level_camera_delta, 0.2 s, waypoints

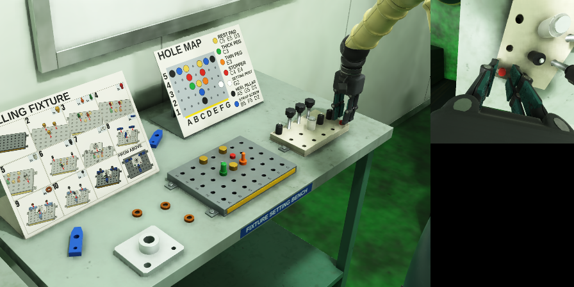R 437 855 1577, -1 100 0, -71 0 70, 27. Camera 913, 2 53 85, 100 -3 0

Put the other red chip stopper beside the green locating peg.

R501515500500501500474
